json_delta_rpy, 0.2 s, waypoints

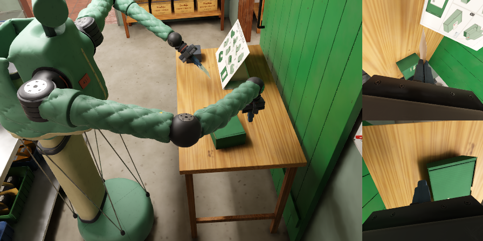R 877 110 166, 0 0 -100, -94 -33 0, 0. L 587 529 198, 71 -34 -62, 69 17 70, 0. Base. Camera 749 -1006 1263, -14 70 -70, 99 13 -7

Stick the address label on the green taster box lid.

{"right": {"position": {"x": -0.2, "y": -0.2, "z": -0.3}}, "left": {"position": {"x": 21.4, "y": -47.2, "z": 0.2}, "rotation": {"roll": -0.1, "pitch": 0.0, "yaw": 1.0}}, "base": {"forward": 0.0, "left": 0.1, "turn_left": 0.0}}
